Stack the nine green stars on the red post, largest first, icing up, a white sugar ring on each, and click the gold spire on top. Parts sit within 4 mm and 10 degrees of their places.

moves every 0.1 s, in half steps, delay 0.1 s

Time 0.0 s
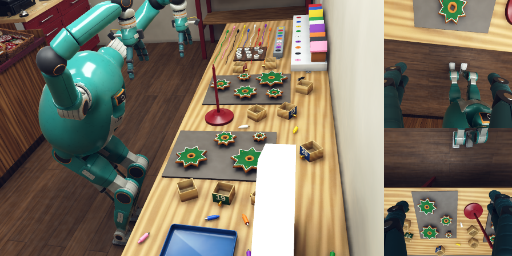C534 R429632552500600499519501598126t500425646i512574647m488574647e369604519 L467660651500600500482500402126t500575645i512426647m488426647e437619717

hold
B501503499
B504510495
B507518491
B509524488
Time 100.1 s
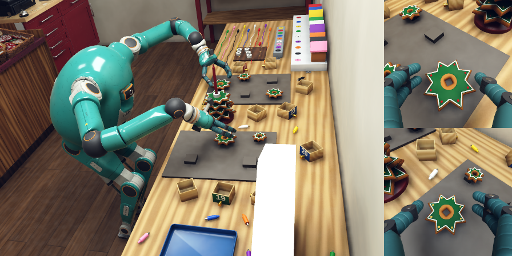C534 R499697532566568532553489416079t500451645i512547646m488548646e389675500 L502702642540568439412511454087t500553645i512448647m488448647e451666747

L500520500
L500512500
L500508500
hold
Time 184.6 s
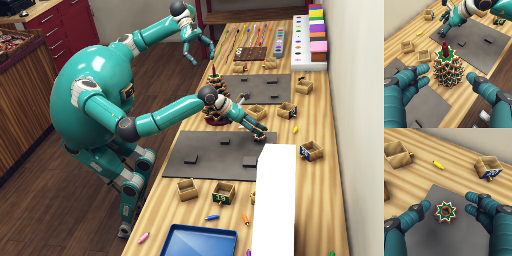C534 R531697529573568503519484403055t500463645i512536646m488536647e417675515 L487652595533574441409509460060t500539645i512462646m488462647e470640697

L513514544500486498500t500495500i500505500m500505500
L520520561500480498500t500495500i500505500m500505500e492502556
L526528577500474498500t500495500i500505500
L529530587500472496500t500498500i500501500
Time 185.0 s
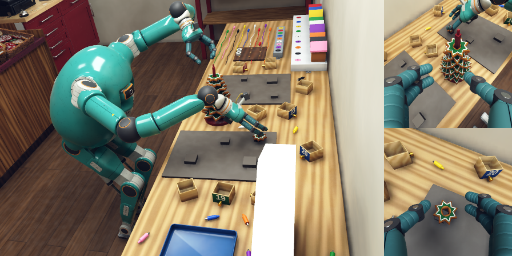C534 R531697529573568503519484403055t500463645i512536646m488536647e417675515 L490655603540573445414510451048t500533645i512468647m488469647e469641705

L529532591500470496500t500492498i500506498m500507498
L529532591500470498500t500497499i500503499m500503499
L529532591500470498500t500492499i500507499m500506499
L529530589500470496500t500502501i500499501m500497501
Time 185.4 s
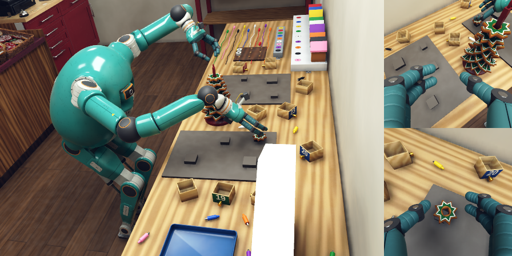C534 R531697529573568503519484403055t500463645i512536646m488536647e417675515 L497662623553572455427512433036t500527644i512473646m488475646e465644720

L529532589502470496500
L529532589502470498500e468504555
L529532591502470498500e464502555
L529530589502470496500e465502547
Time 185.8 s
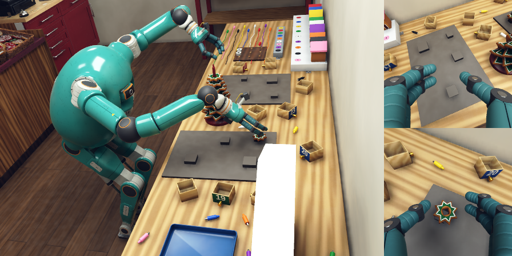C534 R531697529573568503519484403055t500463645i512536646m488536647e417675515 L504669644564570469445514418038t500528645i512473646m488473647e458646734

L531532589502470496500
L531532587502470496500
L531532589502470498500
L531530591502470498500
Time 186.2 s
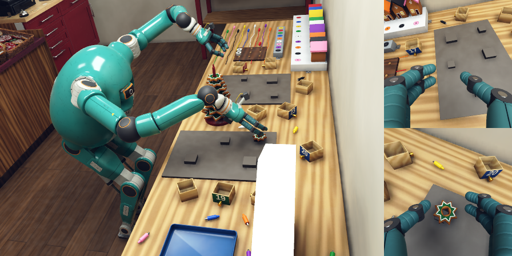C534 R531697529573568503519484403055t500463645i512536646m488536647e417675515 L510676664571568485465516408039t500529645i512473646m488473647e451647744

L531532589504470498500
L531532589504468498500
L531532589502468496500
L529532589502470496500
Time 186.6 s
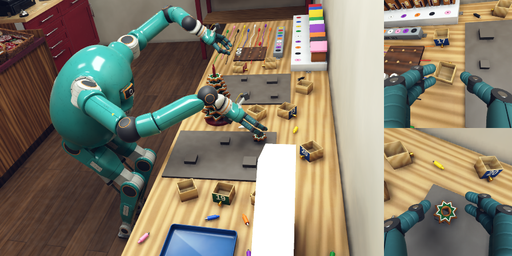C534 R531697529573568503519484403055t500463645i512536646m488536647e417675515 L517683684574567503488518402039t500529645i512473646m488472647e445649751

L529532589504470498500
L531530587504470498500
L531530587504472498500
L529532585502476498500
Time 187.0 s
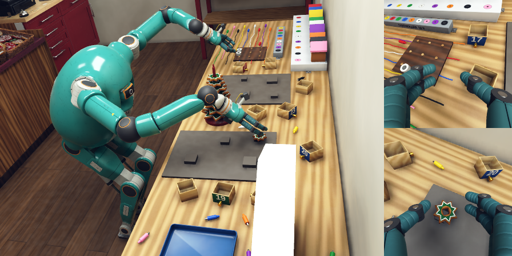C534 R531697529573568503519484403055t500463645i512536646m488536647e417675515 L524690705572565522511520403039t500529645i512473646m488472647e441650754

L526530579502482500500
L524528573502488500500
L522524561
L518520549
